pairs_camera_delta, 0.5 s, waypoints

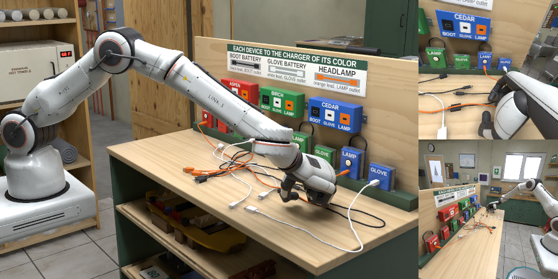R 254 160 1319, -5 72 69, 98 -11 19, 15, tips 24 40 155, 25 93 157, 9 61 105, -14 57 93, -30 55 85. Base. Camera 570, -2 -95 -30

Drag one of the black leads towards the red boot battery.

position x=-28 y=-46 z=+19 rotation rx=+2.9 ry=+10.9 rz=+4.8 thumb thumb_x=+0 thumb_y=-1 thumb_z=+1 index index_x=+0 index_y=+0 index_z=+0 middle middle_x=+0 middle_y=+0 middle_z=+0 ring ring_x=+0 ring_y=+0 ring_z=+0 little little_x=+0 little_y=+0 little_z=+0
